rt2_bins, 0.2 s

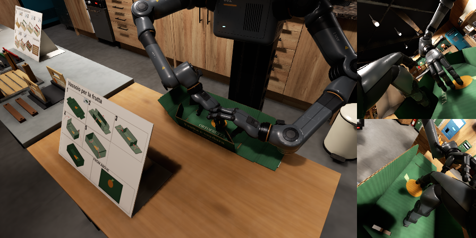R 443 30 17, 1 2 -100, 8 100 2, 96, tips 17 -13 122, 29 105 124, 6 106 125, -18 106 121. L 521 123 90, 9 -78 -62, -6 62 -78, 96, tips 17 14 122, 29 -101 125, 6 -106 124, -18 -107 121. Base. Camera 1073 359 642, -59 -47 -66, -57 82 -7

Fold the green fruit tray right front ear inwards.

0 128 128 128 128 128 128 0 128 128 128 128 128 128 128 128 128 128 128 128 128 129 128 128 128 128 0 128 128 128 128 128 128 128 128 128 128 128 128 128 128 128
